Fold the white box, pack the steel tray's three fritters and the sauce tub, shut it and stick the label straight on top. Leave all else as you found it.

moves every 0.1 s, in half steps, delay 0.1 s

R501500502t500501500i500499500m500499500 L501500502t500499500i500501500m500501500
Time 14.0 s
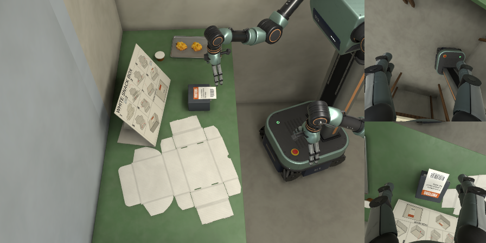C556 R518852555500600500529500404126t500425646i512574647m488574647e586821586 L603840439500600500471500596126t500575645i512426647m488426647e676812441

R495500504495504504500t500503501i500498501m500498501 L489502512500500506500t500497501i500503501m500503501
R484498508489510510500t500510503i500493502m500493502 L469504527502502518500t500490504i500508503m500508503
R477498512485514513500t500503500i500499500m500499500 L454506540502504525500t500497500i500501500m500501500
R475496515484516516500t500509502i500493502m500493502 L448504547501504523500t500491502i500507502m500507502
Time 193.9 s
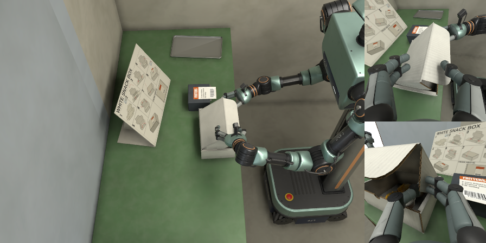C556 R527871517410506457457501590000t500492646i512508646m488508646e656846544 L528850472482554582598512514065t500541646i512460647m488460647e616842423

L495508561481524487500i500496500
L499506540487516492500
hold
hold
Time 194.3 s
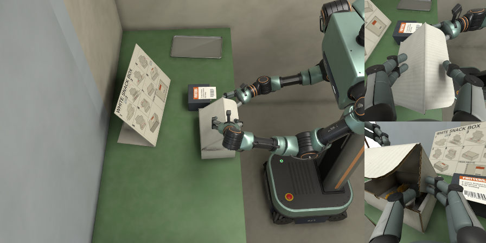C556 R527871517410506457457501590000t500492646i512508646m488508646e656846544 L527851482498564577600506498072t500545646i512456647m488456647e605837437

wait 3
L500500500
hold
L500502500
hold
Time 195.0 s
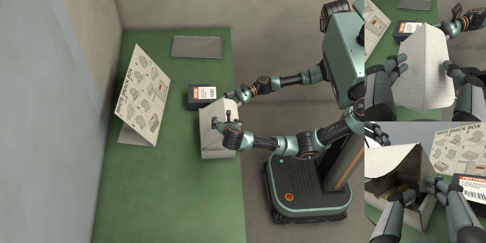C556 R527871517410506457457501590000t500492646i512508646m488508646e656846544 L527851482498564577600506499072t500545646i512456647m488456647e605837438

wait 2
Ri500489496m500487494 L503504501501500502500t500498500i500501500m500502500
Rt500520489 L504508501500498506500t500494500i500504500m500505500
Rt500519489i500490496 L507508502498498507500t500498500i500501500m500501500
Rt500515492i500492497m500490496 L507508502498498507500t500493500i500506500m500505500
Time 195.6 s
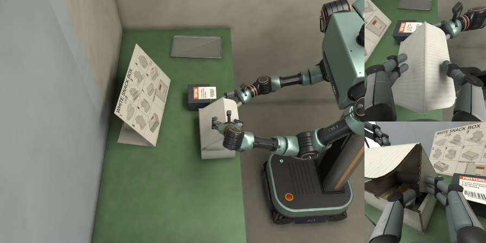C556 R527871517410506457457501590000t500492646i512508646m488508646e656846544 L527852482496563577600508499069t500543646i512457647m488458647e606838438

R502504499t500505498i500497499m500497499 L506508500500496506500t500498500i500503500m500502500
Rt500499500i500501500m500501500 L506510500500496506500t500495500i500504500m500504500
Rt500498500i500502500m500502500 L504506499t500501500i500501500m500501500
R502502499t500497500i500503500m500503500
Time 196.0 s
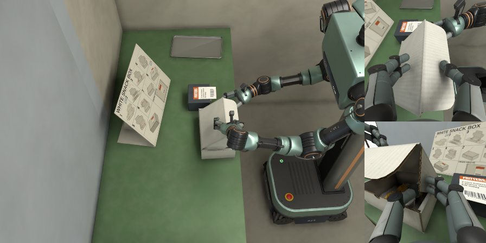C556 R527871517410506457457501590001t500491646i512509646m488509647e656846544 L528854482491564577599512501061t500539646i512461647m488461647e610839439

R502502499t500496500i500504500m500504500 Lt500503500
hold
Rm500501500
Rt500499499
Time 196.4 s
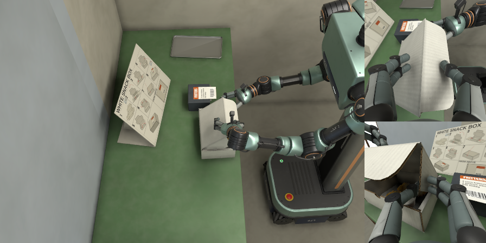C556 R527871517410506457457501590010t500486646i512513646m488513647e656846544 L529854482491564577599513501062t500540646i512461647m488462647e610840439

hold
Rt500497500i500503501m500503500
R503500501t500497500i500503500 Lt500499500
R506498500t500496500i500504500m500504500
R519496500t500496500i500504500m500504500
R534494501i500504500m500504500
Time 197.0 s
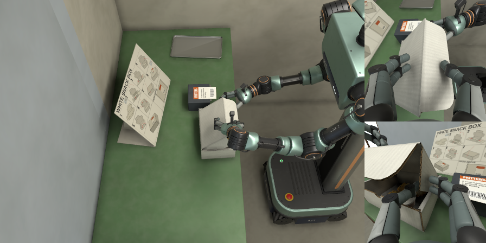C556 R528871517410506457457501590016t500483646i512516646m488516647e657846544 L529854482491564577599513501062t500540646i512461647m488462647e610840439

R550492505501498497500t500496500i500504500m500505500
R555490507501496496500i500503500m500503500
R535490518498494494500
R507490527497490492500
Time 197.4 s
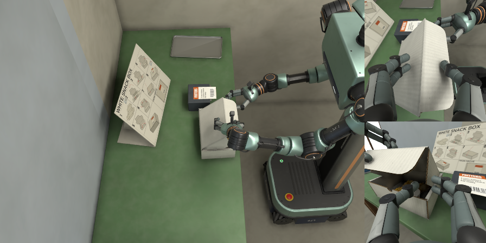C556 R537869518411508456456501590025t500478646i512520647m488521647e666844545 L529854482491564577599513501062t500540646i512461647m488462647e610840439

R485490532499488490500
R471488533499488490500
R461488530498488488500
R454490528499488485500t500501500i500499500m500499500
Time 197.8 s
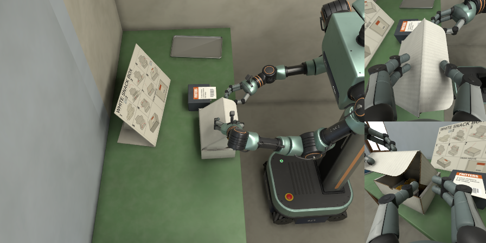C556 R535867524415513449449505586027t500477646i512521647m488521647e663844557 L529854482491564577599513501061t500540646i512461647m488462647e610840439

R444492523501488483500t500504499i500497499m500496499
R434492518499488479500t500501500i500499500m500499500
R421494509502490474500
R410496502503490470500t500501500i500498500m500499500
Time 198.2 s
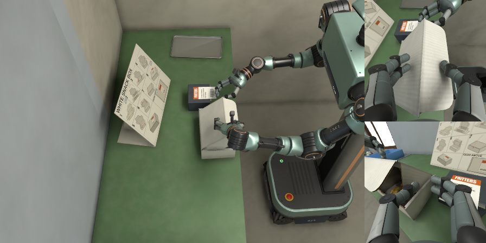C556 R525865528422522442443511581023t500479645i512520646m488519646e648845567 L529854482491564577599513501061t500540646i512461647m488462647e610840439

R411498492504490469500t500504499m500497499 Lt500501500
R422502482507492470500t500502500m500499500
R433510470508494472500t500504499i500497499m500497499
R443516460510496472500t500502500i500498500m500498500
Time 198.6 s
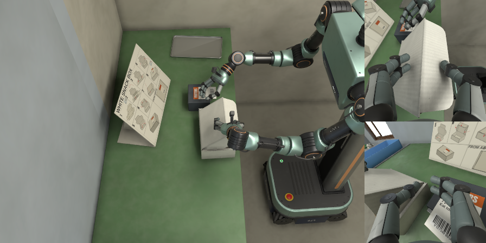C556 R505865527434541437440523577019t500482645i512518646m488518646e623844565 L528854482491564576599513501062t500540645i512461647m488462647e610840439

R447524448511496471500
R452532438513498470500t500507498i500495499m500495499
R458542430513498470500t500501500i500499500m500499500
R466544429513498470500t500506498i500495499m500495499 Lt500499500
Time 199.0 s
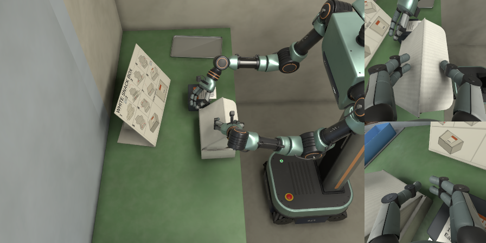C556 R495869519445556438443529577015t500484645i512516646m488516646e604839553 L528854482491564576599513501062t500540645i512461647m488462647e610840439

R476542434514498472500t500497502i500501501m500501501
R489538447512498479500 L503502501499500503500
R510530465508498487500 L504508501499500517500
R524520484504500492500 L504516501500500532500t500496500i500504500m500503500
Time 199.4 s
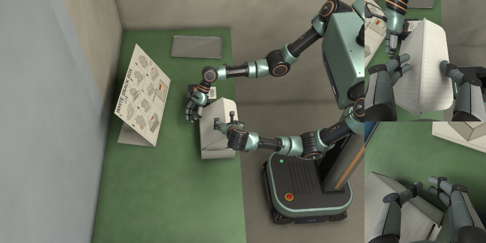C556 R488880503460572444448533579011t500486645i512514646m488514646e590829542 L528854482490564576599513501062t500540645i512461647m488462647e610840439

R522510497t500499500 L504520501500500538500i500503500
L500520500500500538500t500491499i500507499m500507499
L500522500500500538500t500486497i500511498m500512498
L502526499498500539500t500489498i500509499m500509499
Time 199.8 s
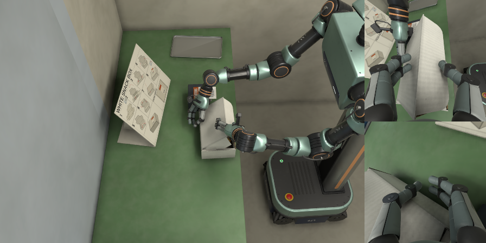C556 R491882501463575445450533580013t500485646i512515647m488515647e592830541 L528857482475560576593537501053t500535645i512465647m488465646e619843440

R502502499 L508532499498500539500t500491499i500508499m500511499
L515540499499500536500t500491499i500507500m500512499
L516546499500498532500i500506499
L515544499499498523500t500495499i500503500m500508499
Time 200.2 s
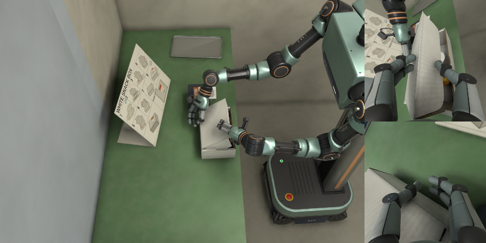C556 R491882501463575445450534580013t500484646i512515647m488515647e592830541 L530862482460551576579561500037t500527644i512475645m488470646e631846440

Rt500499500 L511532501499500498500t500498500i500499500m500505500
L504520501500500475500t500499500m500503500
L502510499501500464500t500499500i500499500m500501500
L504510501500500462500t500500499m500499500
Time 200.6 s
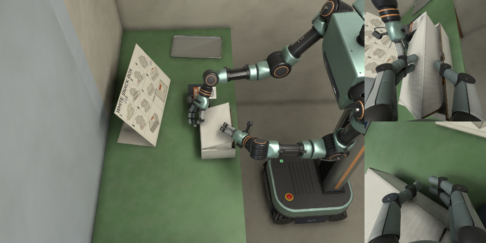C556 R491882501463575445450534580013t500484645i512515647m488515647e591830541 L532868482458550576578563501036t500527645i512477645m488471646e635846440

L504518501501500470500t500501499i500498500m500498500
L504530501500500481500t500502500i500497500m500498500
L504538501501500489500t500503500i500495500m500497500
R501500502t500499500 L502540499t500508501i500491501m500494500
